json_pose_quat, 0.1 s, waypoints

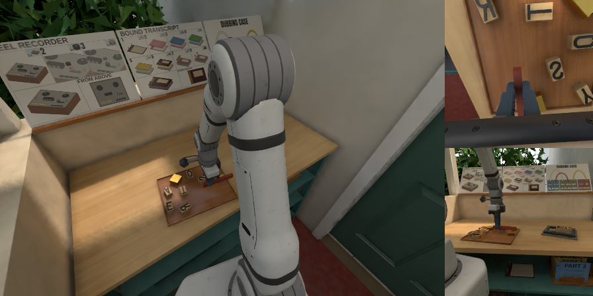R 458 21 80, 1 1 -100, 100 8 1, 11. Base. Camera 2 123 695, 69 -24 -68, -33 -94 0
{"arm": {"position": [0.458, 0.021, 0.080], "rotation": [0.000, -0.676, -0.736, -0.006], "gripper": 0.011}, "base": [0.000, 0.000, 0.000]}

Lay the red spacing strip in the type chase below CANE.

{"arm": {"position": [0.496, -0.041, 0.083], "rotation": [-0.001, -0.673, -0.740, 0.000], "gripper": 0.007}, "base": [-0.001, 0.000, 0.000]}
